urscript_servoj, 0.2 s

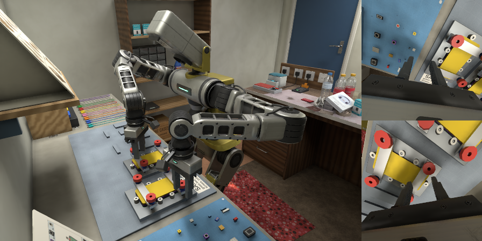R joints 117 -8 -114 82 -57 69 124, 389 101 951, 0 0 -100, 73 69 0, 47. L joints 111 81 -105 111 -85 95 -140, 373 385 965, 1 0 -100, 17 -99 0, 41. Torso joints 374. Base. Camera 648 832 1425, -48 -77 -42, -84 54 -3
servoj([2.0383, -0.1394, -1.9918, 1.4253, -1.0018, 1.2085, 2.1681]) # right
rq_move(146) # right
servoj([1.9447, 1.4068, -1.8243, 1.9404, -1.4774, 1.6526, -2.4424]) # left
rq_move(160) # left
set_torso([0.374])
set_base([0.000, 0.000, 0.0000])

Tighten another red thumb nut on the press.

servoj([2.0293, -0.0064, -1.9703, 1.5646, -1.0747, 1.2135, 1.8662]) # right
set_base([0.000, 0.000, -0.0003])
